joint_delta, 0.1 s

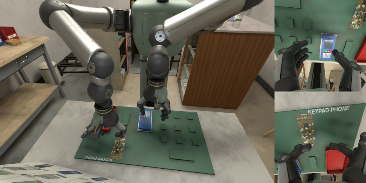R joints 108 32 -121 92 -68 14 -118, 574 -216 42, 0 0 -100, -7 -100 0, 44, tips 0 -32 129, 23 103 129, 0 30 130, -23 100 132. L joints 118 1 -118 96 -60 24 -89, 490 -40 95, 1 0 -100, -7 -100 0, 68, tips 0 44 145, 23 -42 147, 0 -42 147, -23 -42 147. Torso joints 710. Base. Camera 917 -84 543, -79 -4 -62, -5 100 0

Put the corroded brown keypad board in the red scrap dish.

R486460516478498503535501t500500500i500500500m500501500r500504496 L523534506531489511493502t500501500i500499500m500499500r500499500 B500500500
